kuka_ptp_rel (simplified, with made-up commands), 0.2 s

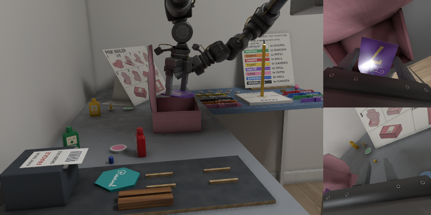R joints 33 56 -78 110 22 -39 84, 566 -302 135, 87 17 -47, 0 -94 -34, 32. L joints 79 -6 -103 73 -71 -16 147, 519 -48 117, 15 -5 -99, -38 -93 -1, 84. Torso joints 855. Base. Camera 298 918 305, 27 -93 -25, -96 -27 -5

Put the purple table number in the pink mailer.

R: PTP_REL {A1 0.03, A2 -0.13, A3 -0.01, A4 0.16, A5 0.08, A6 -0.31, A7 -0.23}
L: PTP_REL {A1 -0.25, A2 -0.35, A3 0.34, A4 -0.86, A5 0.24, A6 -0.45, A7 1.30}
L: GRIP(79.5)
